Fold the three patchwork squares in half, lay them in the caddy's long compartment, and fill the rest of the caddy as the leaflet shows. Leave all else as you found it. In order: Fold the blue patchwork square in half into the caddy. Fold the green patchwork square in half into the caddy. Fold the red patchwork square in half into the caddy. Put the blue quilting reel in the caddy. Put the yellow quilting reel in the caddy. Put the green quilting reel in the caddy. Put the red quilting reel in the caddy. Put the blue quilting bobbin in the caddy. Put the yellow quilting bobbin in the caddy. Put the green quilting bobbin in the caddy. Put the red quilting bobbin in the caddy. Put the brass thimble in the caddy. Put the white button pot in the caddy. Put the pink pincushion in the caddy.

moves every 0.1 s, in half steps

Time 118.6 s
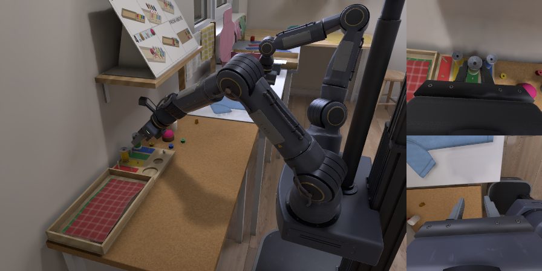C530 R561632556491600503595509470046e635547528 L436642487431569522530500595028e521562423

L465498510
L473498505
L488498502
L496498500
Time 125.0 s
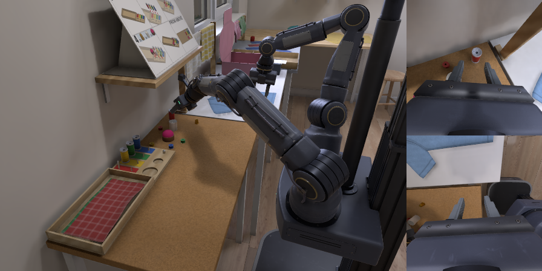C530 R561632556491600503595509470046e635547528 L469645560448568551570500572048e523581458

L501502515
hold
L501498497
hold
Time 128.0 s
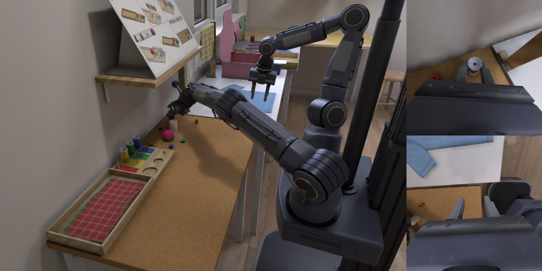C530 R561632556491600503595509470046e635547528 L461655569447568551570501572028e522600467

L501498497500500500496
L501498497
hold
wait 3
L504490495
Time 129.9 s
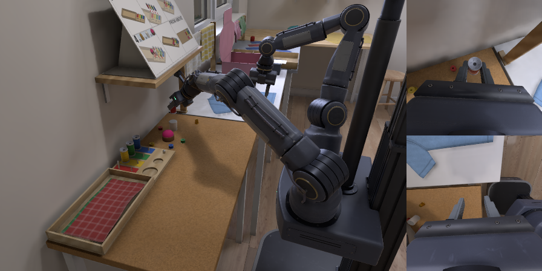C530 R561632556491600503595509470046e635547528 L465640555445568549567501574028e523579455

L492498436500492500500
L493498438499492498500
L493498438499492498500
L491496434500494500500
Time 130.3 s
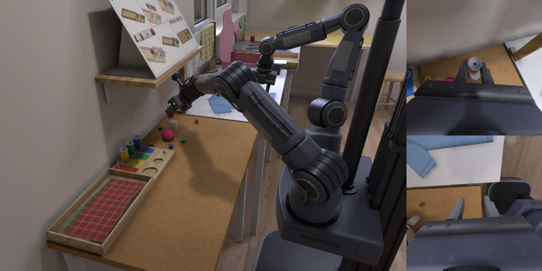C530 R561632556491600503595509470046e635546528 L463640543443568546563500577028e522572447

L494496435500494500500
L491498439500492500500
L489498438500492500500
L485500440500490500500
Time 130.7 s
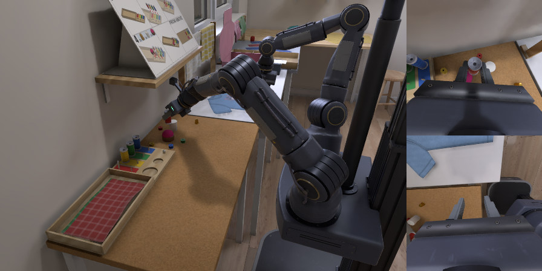C530 R561632556491600503595509470046e635546528 L461639530441568543559500580028e524566439

L483500439500490500500
L482500442500490500500
L479498436500490500500
L480500438500490500500
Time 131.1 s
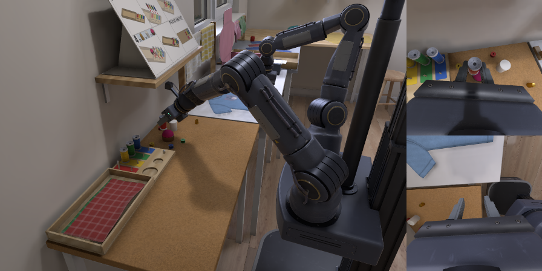C530 R561632556491600503595509470046e635546528 L457639518438568539554500584028e525562433

L480500438500490500500
L479500441500490500500
L479498441500490500500
L480498438500490500500
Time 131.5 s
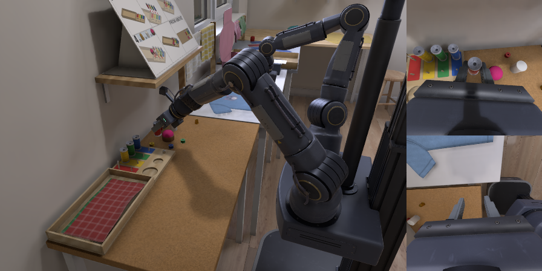C530 R561632556491600503595509470046e635546528 L452640505435568535547500588028e526559428

L481500440500490500500
L480500438500490500500
L482500442500492500500
L480498438500492500500
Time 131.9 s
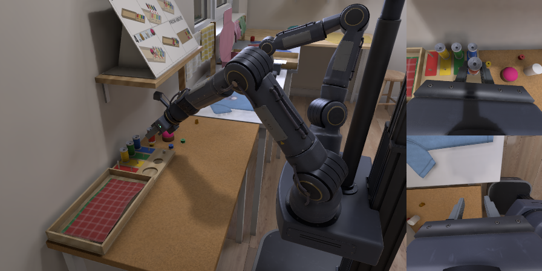C530 R561632556491600503595509470046e635546528 L449640495433568531542500591028e527557423

L479500441500492500500
L477500442500492500500
L478500439500494500500
L479498441500494500500
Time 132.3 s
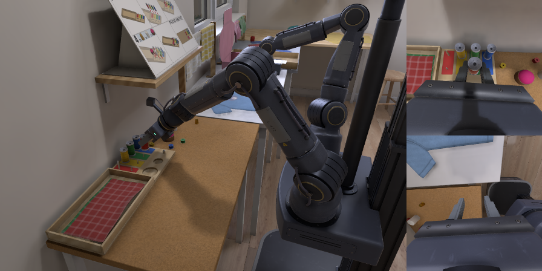C530 R561632556491600503595509470046e635546528 L444640481432568527537500593028e527556417

L479498441500494500500
L480502443500494500500
L478500444
L474500453500496500500
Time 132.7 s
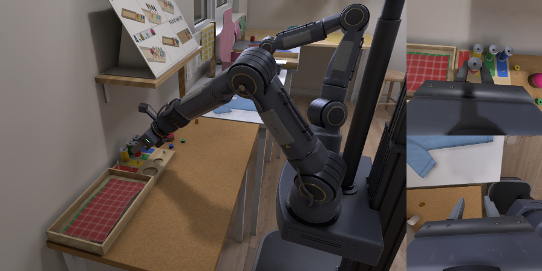C530 R561632556491600503595509470046e635546528 L439640469431568524533500594028e527555412

L471498463500496500500
L465500478
L464500492
L462500505
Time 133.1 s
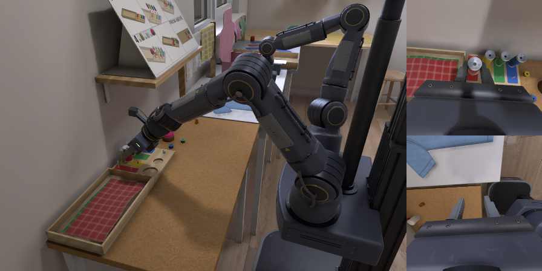C530 R561632556491600503595509470046e635546528 L433641464431568523531500595028e524558409

L464498509
L468498508
L473498508
L477500508
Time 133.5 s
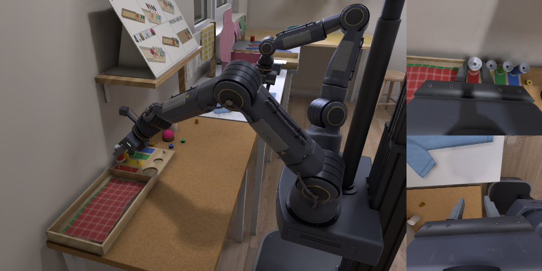C530 R561632556491600503595509470046e635546528 L425641466431568523531500595028e519562410

L483498507
L490498503
hold
hold
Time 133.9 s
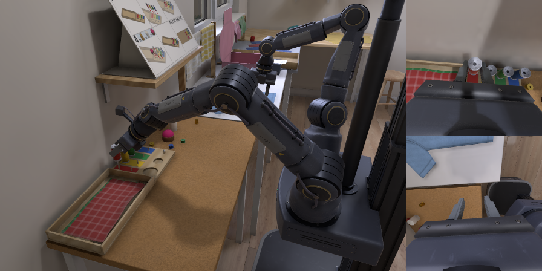C530 R561632556491600503595509470046e635547528 L422641467431568523531500595028e517564410

L502498499
hold
L502502499500498500500
L502508499498498501500
L500510500
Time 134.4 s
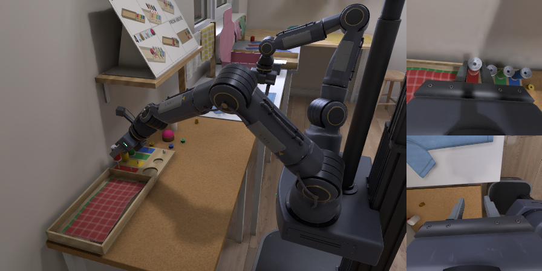C530 R561632556491600503595509470046e635547528 L422642467430568522531501595028e517564411

L502512499
L502510499
L502512499
L502512499
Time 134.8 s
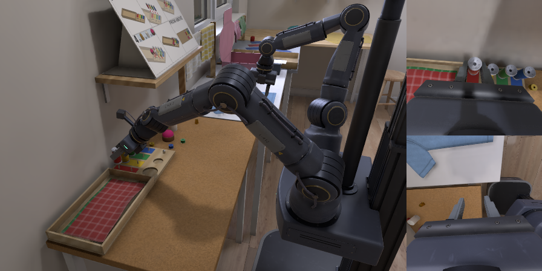C530 R561632556491600503595509470046e635546528 L422644467430568522531501595028e516564413

L502512499
L502510499
L502510499
L501510497
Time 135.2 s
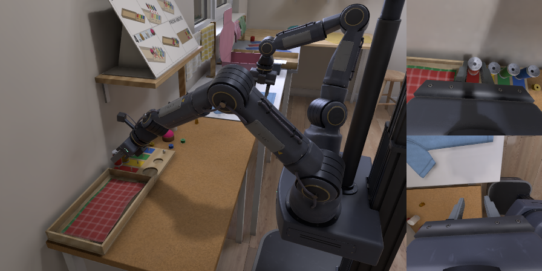C530 R561632556491600503595509470046e635547528 L422647467430568522531501595028e516565414

L502510499
L502512499
L502512499
L502512499
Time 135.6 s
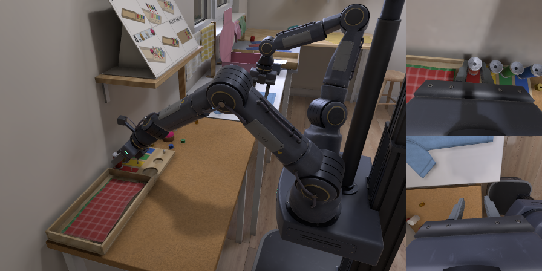C530 R561632556491600503595509470046e635547528 L422650467430568522530501595028e515566415

L502510499
hold
hold
hold
L501500497500500500510
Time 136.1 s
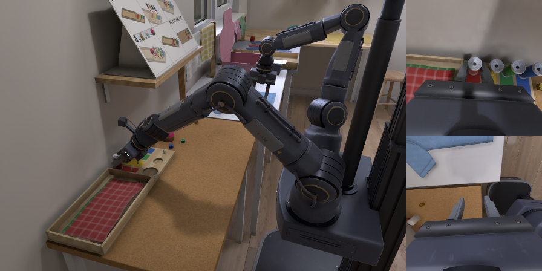C530 R561632556491600503595509470046e635546528 L422651467430568522531501595028e515566417

L501500497501500502505
hold
hold
hold
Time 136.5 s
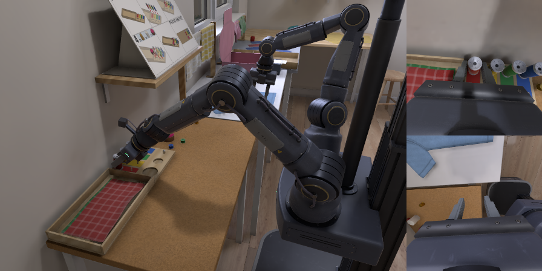C530 R561632556491600503595509470046e635546528 L422651467430568522531501595033e515566417

hold
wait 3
L510488497
L519480494
L531470490
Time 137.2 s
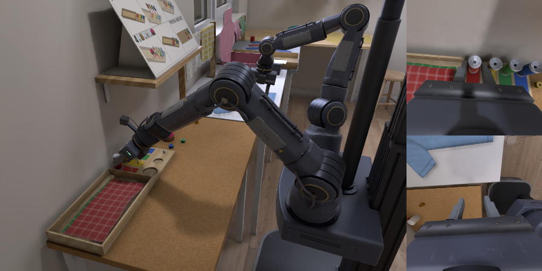C530 R561632556491600503595509470046e635546528 L424649467430568522531501595033e517564416

L539466488
L546462493499500498500
L548468501498500496500
L550484521499502494500
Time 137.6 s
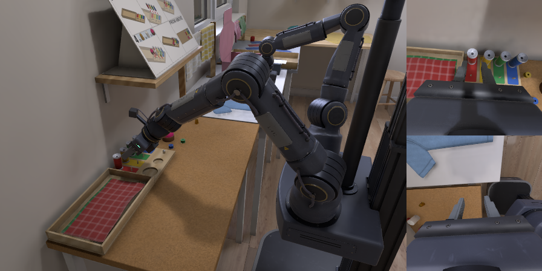C530 R561632556491600503595509470046e635546528 L434642466431569522531501595033e524558412

L551498536497504490500
L553506546496506489500
L555508550496506489500
L554510548497504490500
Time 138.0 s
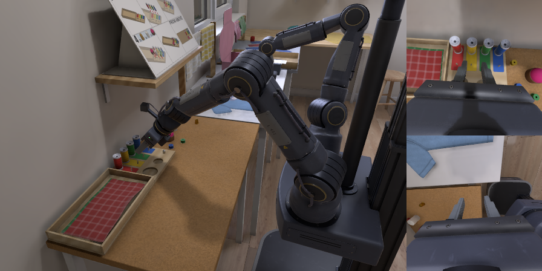C530 R561632556491600503595509470046e635546528 L444643476437574522534501594033e525557414

L552510549497504490500
L553508551497506490500
L553508551496506489500
L553508551496506489500
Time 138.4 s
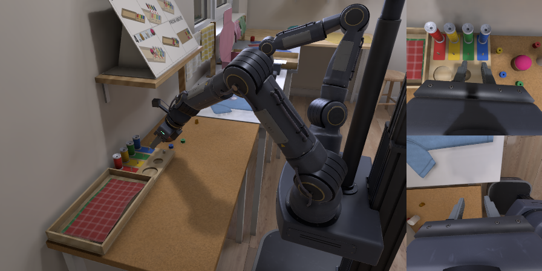C530 R561632556491600503595509470046e635546528 L455646487444580522538501593033e526557418

L552510549496504489500
L550512550497504490500
L548512551497506490500
L540512549497504490500
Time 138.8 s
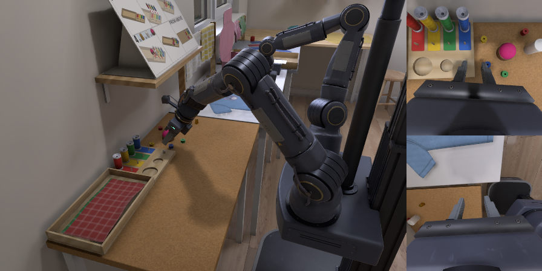C530 R561632556491600503595509470046e635546528 L465648497450584522541500591033e525558423

L534514545498504492500
L526512536497502495500
L518508524498502496500
L509504513
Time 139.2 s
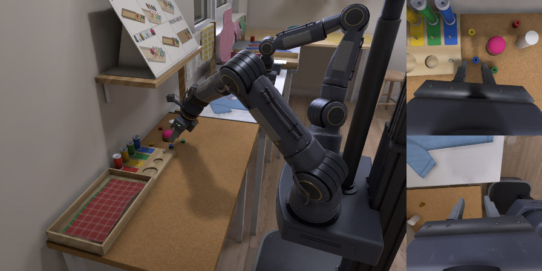C530 R561632556491600503595509470046e635546528 L470651504454586521542500591033e524561429

hold
hold
hold
L496510502499500498500
L489522506
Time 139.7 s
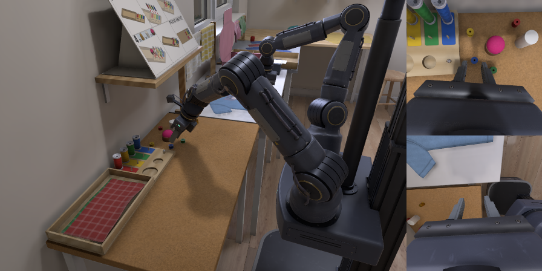C530 R561632556491600503595509470046e635546528 L469652505455587521543500590033e524562430

L486530508
L485530506
L487530505
L487526505502500499500
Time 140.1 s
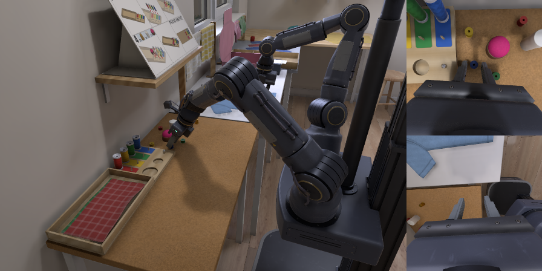C530 R561632556491600503595509470046e635546528 L466659507455587521543500590033e520566434

L492514502
L497506499
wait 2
L502498499500500500497
hold
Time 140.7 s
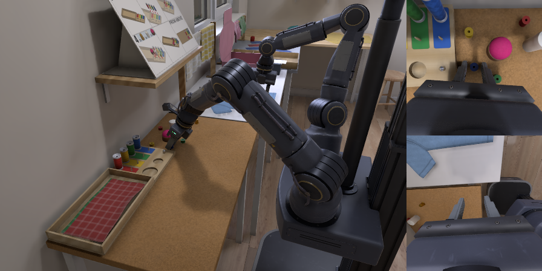C530 R561632556491600503595509470046e635547528 L465660507455587521543500590033e519567434

hold
hold
L501498497500500500497
hold
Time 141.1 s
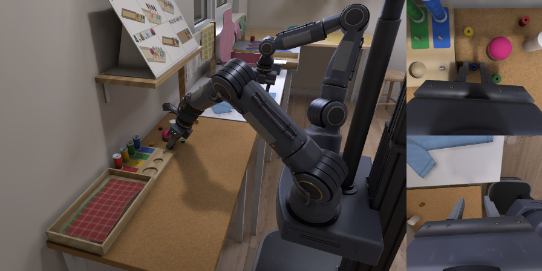C530 R561632556491600503595509470046e635546528 L465660507455587521543500590027e519567434

L501498497500500500497
hold
L502498499500500500497
hold
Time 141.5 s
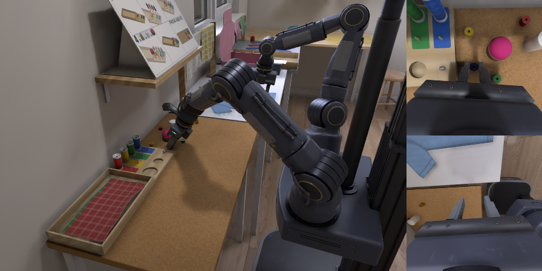C530 R561632556491600503595509470046e635546528 L465660507455587521543500590021e519567434

L500498500500500500497
hold
L501498497501500502497
hold
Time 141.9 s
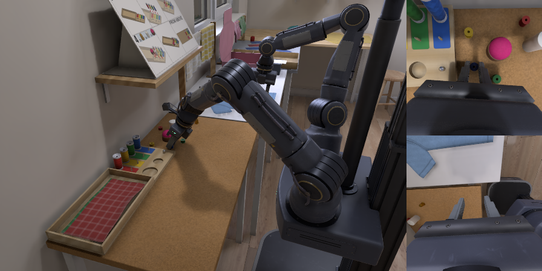C530 R561632556491600503595509470046e635546528 L465660507455587521543500590020e519567434

L501498497500500500500
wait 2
L502498499
hold
L502496499
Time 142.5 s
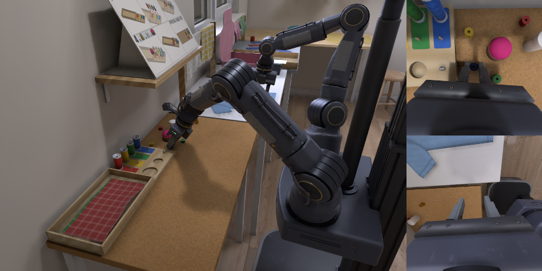C530 R561632556491600503595509470046e635546528 L465660507455587521543500590020e519567434

L502488499
L502478499
L501466497
L498458496
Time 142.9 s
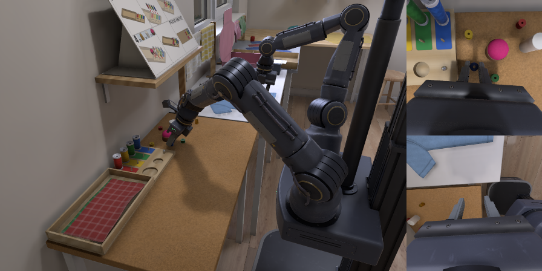C530 R561632556491600503595509470046e635546528 L466658507455587521543500590020e520566433

L492460493
L487466489500498500500
L477480483500496500500
L469488476500492500500
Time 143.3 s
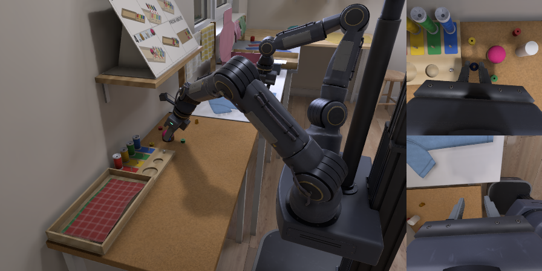C530 R561632556491600503595509470046e635546528 L463650506455587521542500591020e520565430

L462496473500490500500
L461498471500492500500
L460500469500492500500
L460500469501492502500
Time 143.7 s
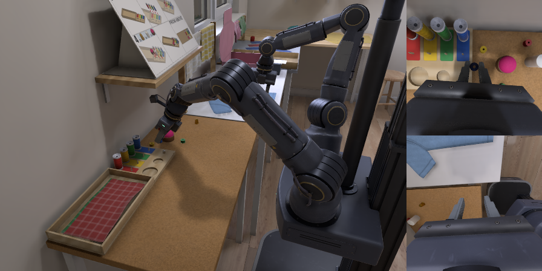C530 R561632556491600503595509470046e635546528 L455650500454587518536500593020e518566428

L461500474501492502500
L461504478500492500500
L466506489
L477508499
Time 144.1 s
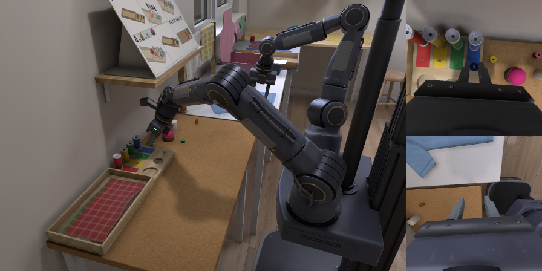C530 R561632556491600503595509470046e635547528 L446651496453587515531500595020e515569427

hold
L498500501
hold
hold
L501500497
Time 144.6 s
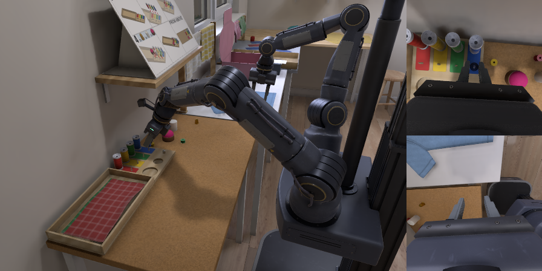C530 R561632556491600503595509470046e635547528 L445651496453587515531500595020e514570428

L501502497
L500506496
L501508497
L501508497
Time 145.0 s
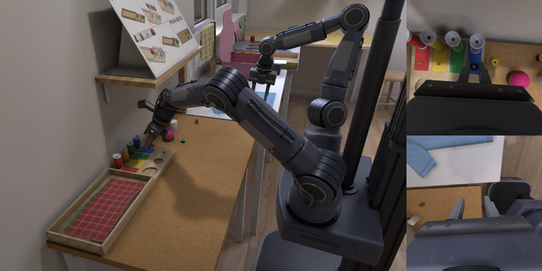C530 R561632556491600503595509470046e635547528 L445653496453587515531500595020e514570428

L502506499
L501506497
L501506497
L501506497
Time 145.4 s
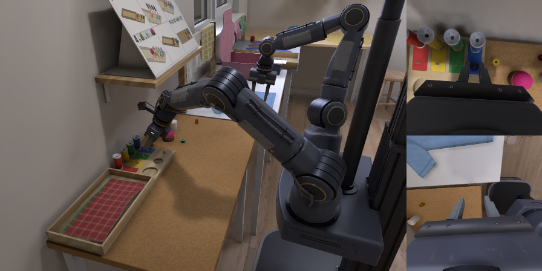C530 R561632556491600503595509470046e635547528 L445654496453587515531500595020e514571428

L502506499
L502508499
L502508499
hold
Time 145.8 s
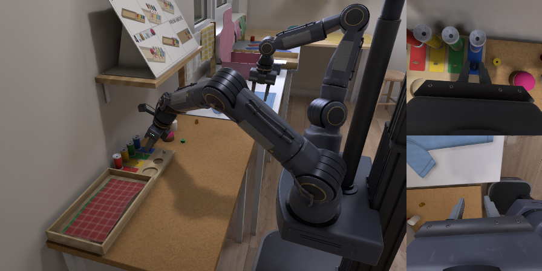C530 R561632556491600503595509470046e635547528 L445656496453587515531500595020e513571429

L501502497
hold
hold
L500498500
hold
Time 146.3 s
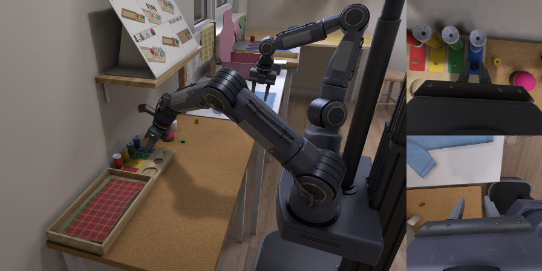C530 R561632556491600503595509470046e635547528 L445656496453587515531500595020e513572429

hold
L502498499501498502511
hold
L502498499500500500500
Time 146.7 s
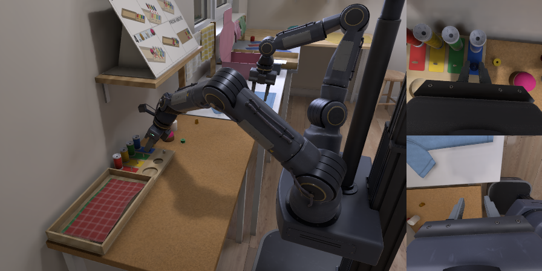C530 R561632556491600503595509470046e635547528 L445656496452587515530500595020e514571429

hold
hold
hold
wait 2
L507486496
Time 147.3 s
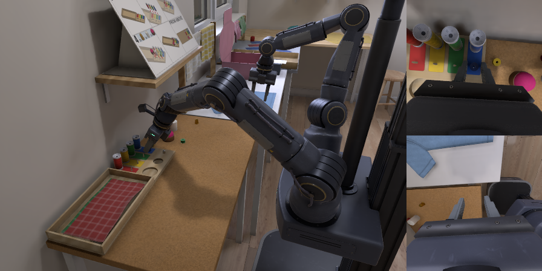C530 R561632556491600503595509470046e635547528 L445656496453587515531500595031e513572429

L515474494
L520464496
L522466502
L517476518
